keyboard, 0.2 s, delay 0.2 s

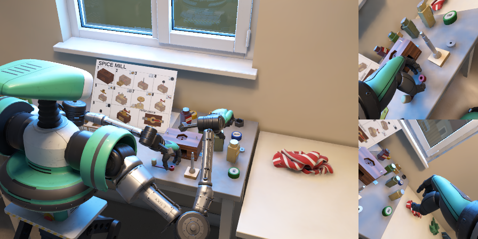R 162 811 1110, 36 89 29, 11 -34 93, 20, tips 15 22 124, 15 71 125, 7 43 74, -10 41 66, -22 39 60. L -33 1035 1179, 0 100 0, -70 0 -71, 36, tips 15 -22 125, 24 -72 125, 6 -72 125, -10 -40 66, -21 -39 60. Base. Camera 1064, 0 57 83, 100 0 0

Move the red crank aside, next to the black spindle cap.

R> x1 L> f5 x1
